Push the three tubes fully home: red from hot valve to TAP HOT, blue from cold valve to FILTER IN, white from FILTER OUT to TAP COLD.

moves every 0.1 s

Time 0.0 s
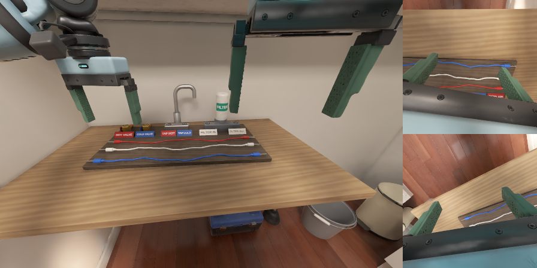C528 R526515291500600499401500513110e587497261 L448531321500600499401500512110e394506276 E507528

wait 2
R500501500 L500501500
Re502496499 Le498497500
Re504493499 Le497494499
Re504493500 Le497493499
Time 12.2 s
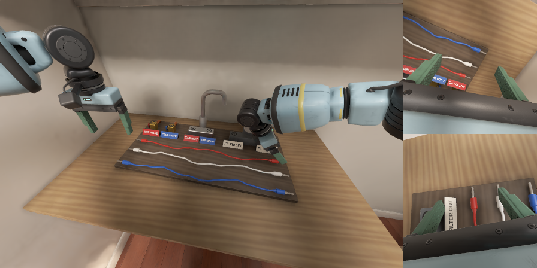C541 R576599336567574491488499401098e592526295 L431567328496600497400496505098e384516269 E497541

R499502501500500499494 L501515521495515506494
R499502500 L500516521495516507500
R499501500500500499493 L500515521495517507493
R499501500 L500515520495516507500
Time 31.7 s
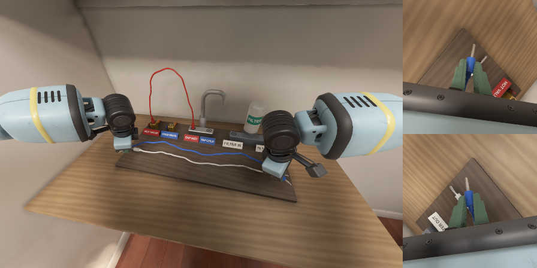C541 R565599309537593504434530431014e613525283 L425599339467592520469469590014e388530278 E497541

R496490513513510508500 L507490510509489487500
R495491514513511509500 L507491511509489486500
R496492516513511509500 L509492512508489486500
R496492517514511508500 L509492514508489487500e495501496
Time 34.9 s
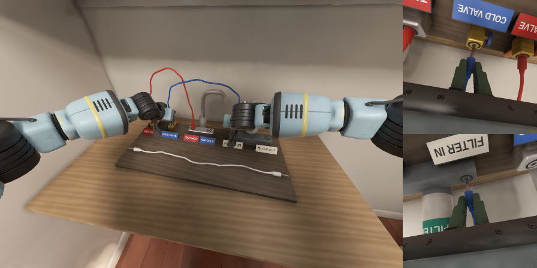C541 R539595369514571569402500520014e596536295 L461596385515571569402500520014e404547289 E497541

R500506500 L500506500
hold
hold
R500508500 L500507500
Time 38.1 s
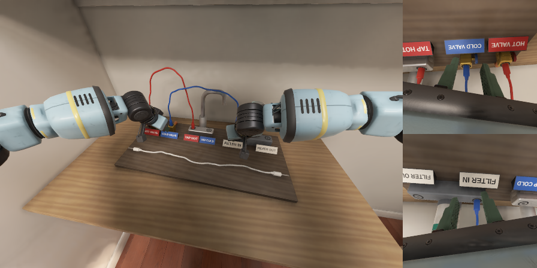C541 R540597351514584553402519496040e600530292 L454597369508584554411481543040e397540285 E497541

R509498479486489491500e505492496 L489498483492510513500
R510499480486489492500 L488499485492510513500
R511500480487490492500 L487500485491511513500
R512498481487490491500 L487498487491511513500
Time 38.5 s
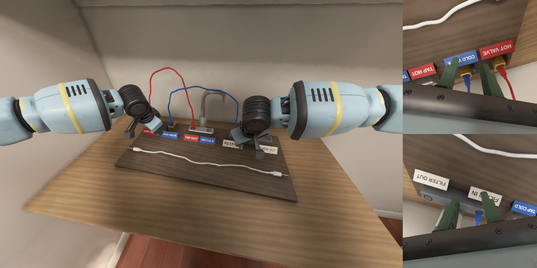C541 R545596342518591538407528476040e603527290 L449596362499591542424472559040e397535285 E497541

R512499481487489491500 L487500487491510513500
R513500482487489492500 L487500488492510513500
R514501483487489491500 L487500489492511513500
R515501484487490491500 L487501490491511513500
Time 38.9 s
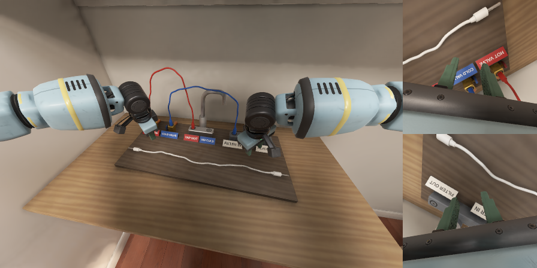C541 R551596334525594523417533455040e604526289 L443596357487594532441467574040e398533285 E497541

R515501485487490491500 L486501491491510514500
R515501486487490492500 L487501491492510513500
R515502486487489492500e499495499 L487502492492511513500
R515502487487489491500 L487503494491511513500
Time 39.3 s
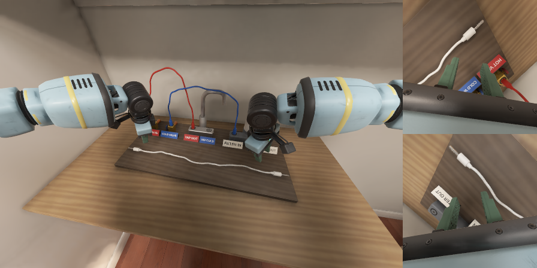C541 R557597328534594510430532436040e605524289 L437597353473593523461468586040e400531286 E497541

R515502488487489491500 L488503495491510513500e512495505
R515503490487490491500 L488503495492510513500
R514504490487490491500 L489502495492511513500
R513504491487489491500 L489503496492511513500
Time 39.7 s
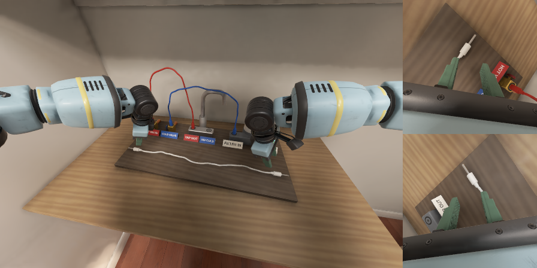C541 R564598324546589498446526420040e603524289 L432598351458589516482474595040e404529287 E497541

R512504492487489492500 L490504498492511513500
R512504493487490492500 L490505498492511513500
R512505495487490491500 L491505498491510513500
R510505496488489491500 L492505499492510513500
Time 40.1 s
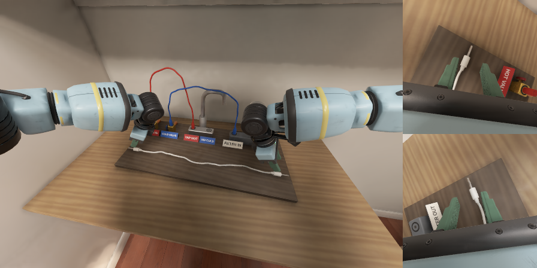C541 R569600321557581490463515408040e600526291 L428600351444582513501485599040e409530289 E497541

R508505497488489492500 L494506500492511513500
R508505497488490492500 L495506501492511513500
R506506499489491493500 L496506501493509511500
R504507501492493494500 L497507502495506508500
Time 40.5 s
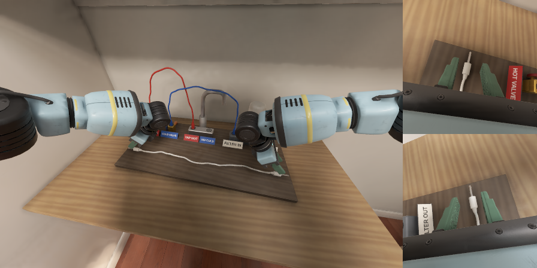C541 R572603320567573486478502403040e596528294 L426602351432572514518498598040e414532292 E497541

R502506500495496496500 L499506501497504505500
hold
hold
hold
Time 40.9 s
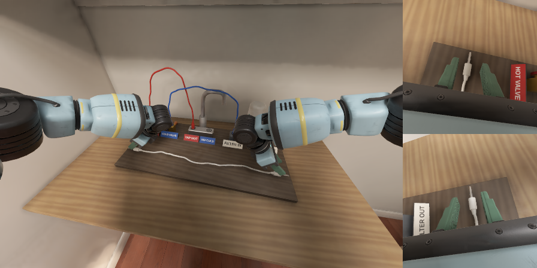C541 R572604320570570485480500402040e594530295 L426604351431571514520500598040e416533292 E497541

R500511500501501500497 L500509501500500500497e503503501
R501520500 L499518501e504508502
R501523500500501500500 L499522500e503511502
R501519501 L500518500500501500500e501510501
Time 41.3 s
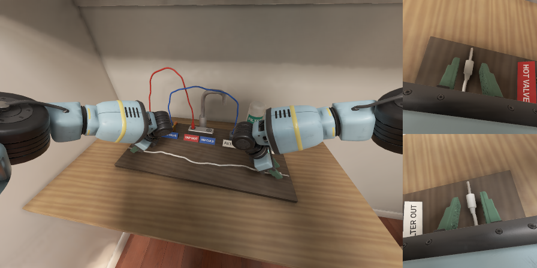C541 R572612320569570485478500402037e593533296 L426611351430570514520500598037e417536293 E497541

R500514500 L500513500e502507501
R500508500 L500509500
R500504500 L500505500
hold
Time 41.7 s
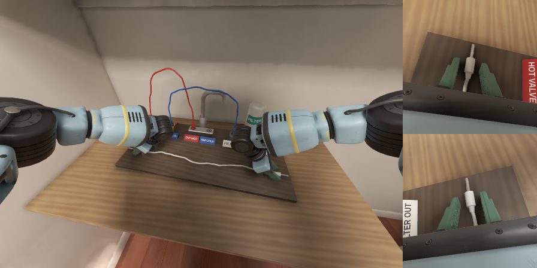C541 R572614320570570485478500402037e592536297 L426614352430570515521500598037e418539294 E497541

hold
R501504500500500501463 L500502500500500500463
hold
hold
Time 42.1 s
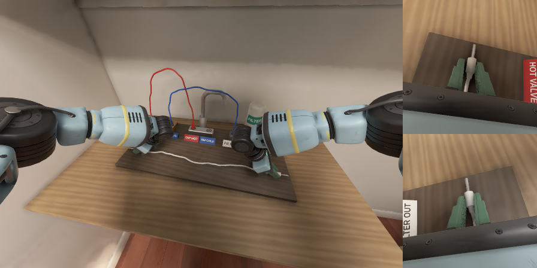C541 R572614320569570485478500402015e592536297 L426614351430570515521500598015e418539294 E497541

hold
hold
hold
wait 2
R500499501504503503500 L500497501502497496500
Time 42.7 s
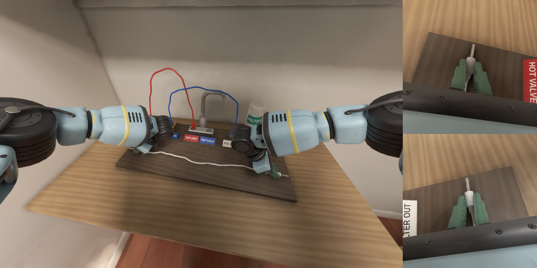C541 R572614320569571485478500403014e592536297 L426614351431570515520499598014e418539294 E497541

R500493500508506506500 L501492500505493492500
R500487500511509507500 L501486499507491489500
R500484499512510508500e519485489 L502484498508490488500
R499484500512510508500 L502484498508490487500
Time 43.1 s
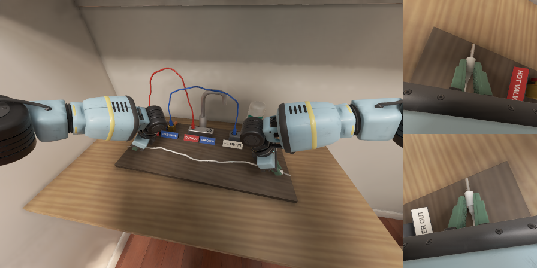C541 R572609320559580489464513407014e599531293 L426608351441580514505486599014e412535291 E497541

R500485501512510508500 L503486499508490487500
R500486502512511508500 L503486500508489487500
R500488503512511508500 L505488499508489487500
R499488504513510508500 L506488499508490487500e486493493
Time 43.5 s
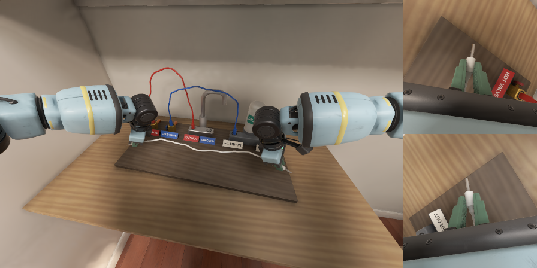C541 R572603321547588496448524418014e607527288 L428602350455588516486475596014e404532288 E497541

R500489504513510508500 L506489500507490488500e488493493
R500489505512510508500 L507489501508489488500
R500490506512510509500 L509490501508489487500
R499490507513510509500 L510491501508490487500
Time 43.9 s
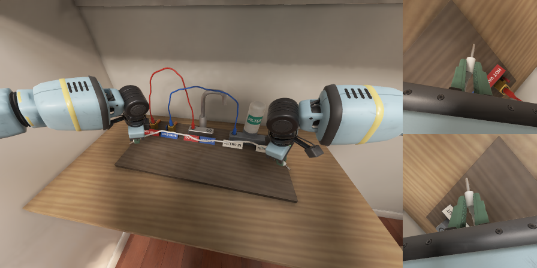C541 R572598323536593507433531433014e615526282 L432598351469593521466468588014e398530284 E497541

R499490507513511508500 L510491502508490487500
R500491508512511508500 L511491502508490487500
R500492509512510508500e511498489 L512492502508489487500
R500492509512510508500 L514493503508489488500
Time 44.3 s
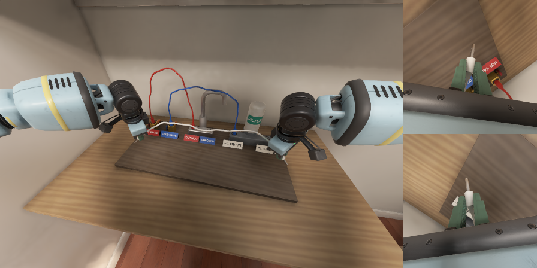C541 R572594327527594519420533451014e620526277 L437594352483594529446466577014e393530282 E497541

R500493510513510508500 L515493504508490488500
R500494511513510508500 L517494504508490487500
R500494512512510508500 L518493505508490487500
R500493513512510508500 L519494506508490487500e498501499
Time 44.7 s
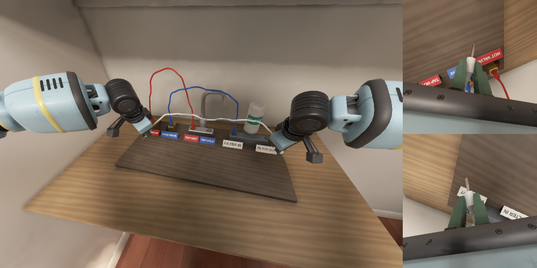C541 R572591332520592533409530470014e624527273 L444591354495592539429469563014e391531280 E497541

R500494514513510509500 L521495506508490487500e500500500
R501495515513510509500 L524495507508490487500
R501495516513510508500 L527494508508490487500
R501496517513511508500e503502497 L529497509508489488500
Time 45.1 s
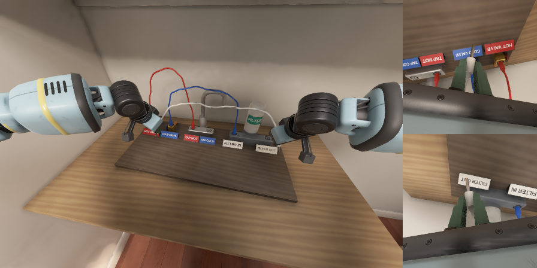C541 R572589339515587548403522490014e627529270 L455589357505587550415478548014e392532281 E497541

R501496518513511508500 L532496511508489488500
R502497520512510508500 L538497513508490487500
R503498522512510508500 L542498514508490487500e524507514
R503500523512509508500 L547500516508491488500e531506516
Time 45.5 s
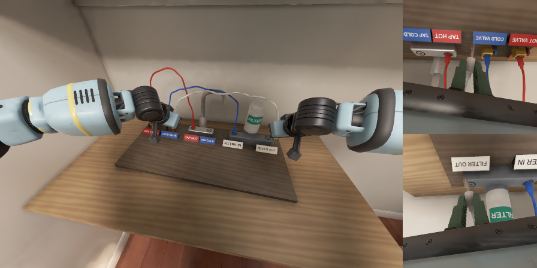C541 R573588348514578561401510509014e628531270 L472588363512578561406489531014e400536286 E497541

R503501523511508507500 L549501517507492490500
R504503521508506505500 L550503517505493492500
R503502520506505504500 L550503517504494494500
R503503518504504503500 L547504516503496496500e547509512
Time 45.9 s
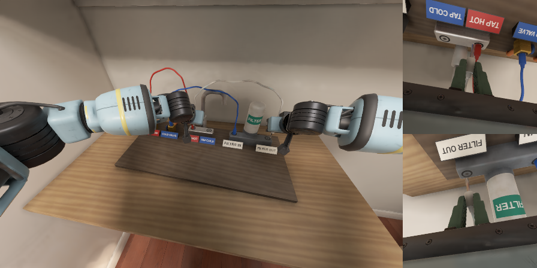C541 R575589357514572568402501518014e627534272 L493589371513573568402498521014e418540293 E497541

R503505515503502502500 L544504515503498497500e544507508
R503504512 L537504513e540504505
R502503508501500500500 L528503509501500499500
R501502504 L514501505
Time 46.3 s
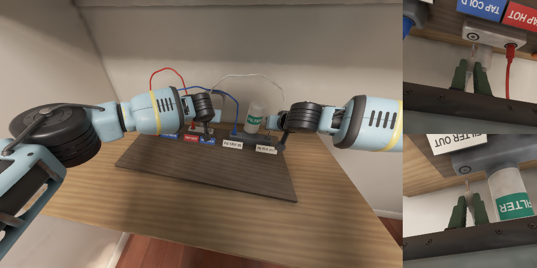C541 R576590361514571569402500520014e625535274 L508590376514571569402500520014e435542296 E497541

hold
hold
L500500500
hold
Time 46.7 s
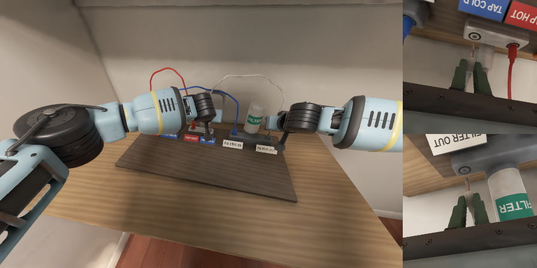C541 R576591361514571570402500520014e625536274 L508590376514570570402500520014e436543296 E497541

hold
R500503499 L499504499
R500507498 L500507499
R500509498 L500509499
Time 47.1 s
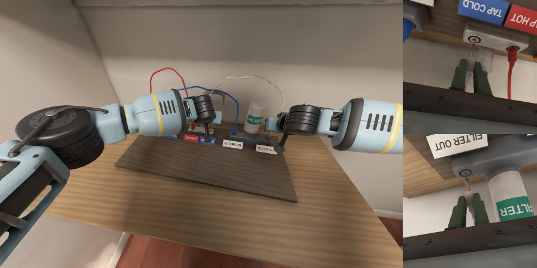C541 R576592361514570570402500520014e625536274 L508592376514570570402500520014e436543296 E497541

R500509499 L500509499
R500510500 L500510500
R500509500 L500509500
L500505500
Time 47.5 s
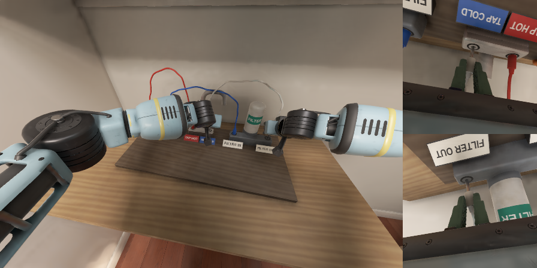C541 R576596361514571570402500519014e625538275 L508596375514570570402500520014e436546296 E497541

R500504501 L500503501
hold
hold
hold
R500508501e497500503 L500508500
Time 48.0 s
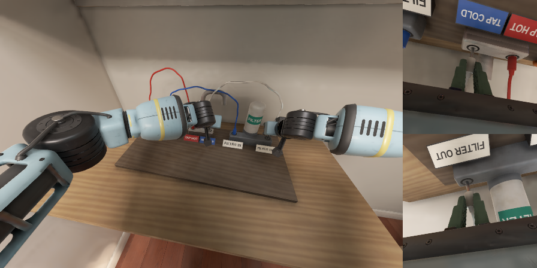C541 R576596361514571569402500520014e625538275 L508596375514571569402500520014e436546296 E497541

R500516501 L500516500
R500522501 L500522501
R501528501 L500527501
R501530501498500501500 L500530501
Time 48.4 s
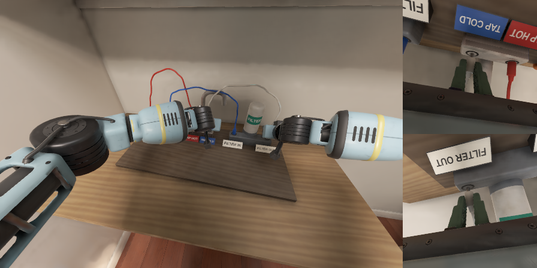C541 R576600362515568572402500520014e625540277 L508600377515568572402500520014e437550298 E497541

R501534501 L501534501
R501527501 L501526501e505507500
R501524501 L501525500
R500518501 L500518500
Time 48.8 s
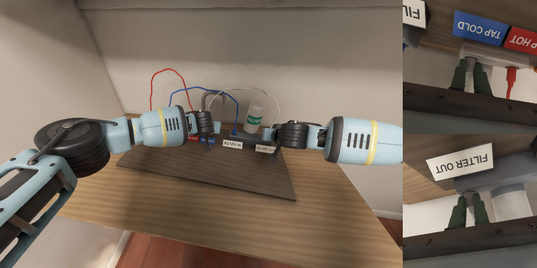C541 R576602363515566573402500520014e625542278 L508602377515567573402500520014e437550298 E497541

R501510501e499496501 L500511500
R501503501e498492501 L500504500
R500497501e498494501 L500498500
R500496501 L500496501
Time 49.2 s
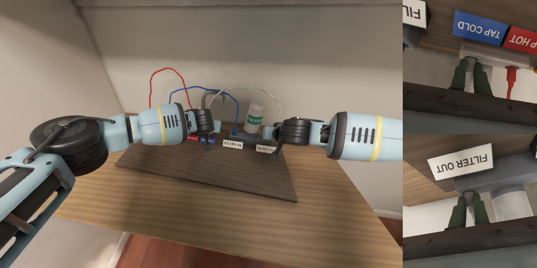C541 R576602361514571569402500520014e624539276 L508602375515570570402500520014e436549296 E497541

L500496500
hold
hold
R500496501501500500526 L500496500500500500526
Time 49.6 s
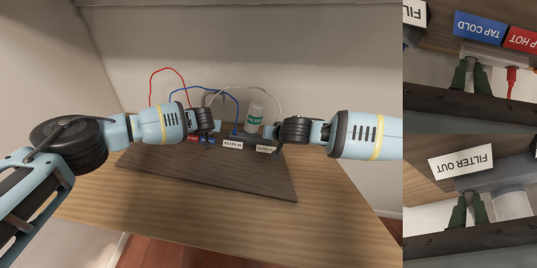C541 R576602360514571569402500520014e624539275 L508602375514571569402500520014e437549296 E497541

hold
hold
R501502499
hold
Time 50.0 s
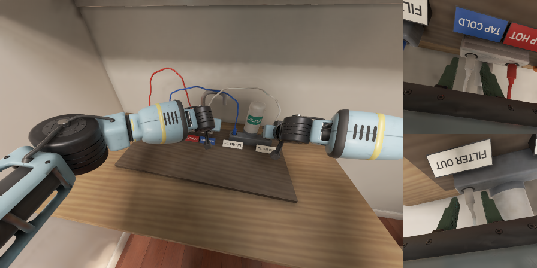C541 R576601361514571569402500520040e625539275 L508601376514570570402500520040e437548296 E497541

hold
R498498492500500500505 L499498492500500500505
R496493479 L496493479
R493485467500500500511 L492485467500500500507
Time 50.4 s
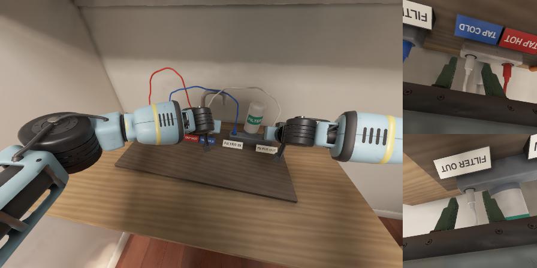C541 R575598355514571569402500520052e626539273 L507598369514570570402500520051e433547296 E497541

R492478461 L491479460e475482498
R492473461500500500505 L492474461499499500506
R493471464e508488487 L493470464
R494473470500500500503e506487490 L494472470
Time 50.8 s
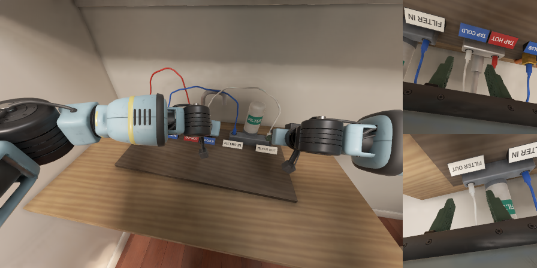C541 R571587339514570570402500520060e631535267 L504587353514571569402500520057e423539295 E497541

R496476477 L495476478
R498484486 L497484486500500500500
R499494495
L500499500500500500503
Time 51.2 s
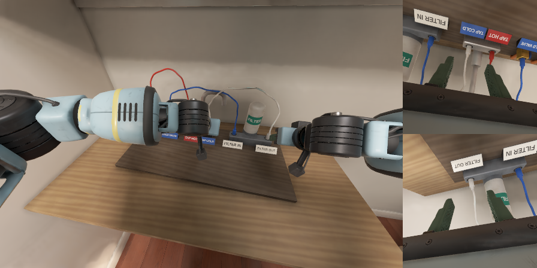C541 R570581334514570570402500520060e633533264 L503582349514571570402500520057e420535294 E497541

L500500501
hold
hold
hold
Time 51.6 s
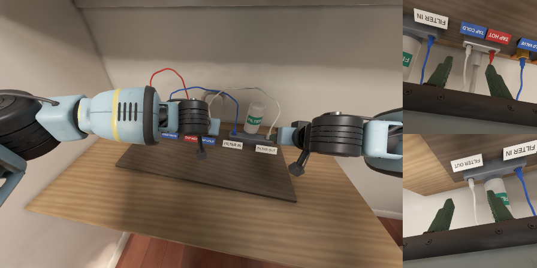C541 R570581334514570570402500520060e632533265 L503581349514570570402500520060e420535294 E497541

hold
hold
hold
hold
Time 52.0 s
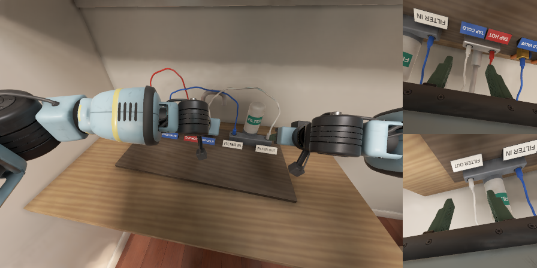C541 R570581334514570570402500520060e632533264 L503581349514570570402500520060e420535294 E497541

done
